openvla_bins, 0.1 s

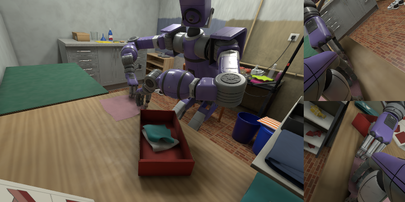R -119 -39 897, -11 89 44, 39 45 -81, 30, tips 16 27 124, 21 77 126, 4 67 125, -12 63 122. L -46 26 787, -12 88 46, 45 46 -77, 32, tips 15 -28 124, 20 -78 125, 4 -72 125, -12 -68 121. Base. Camera 406, 8 -88 -46

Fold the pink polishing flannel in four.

128 128 129 128 128 128 76 128 128 128 128 128 128 128 128 128 128 128 128 129 128 127 128 128 128 87 128 128 128 128 128 128 128 128 128 128 128 128 128 128 128
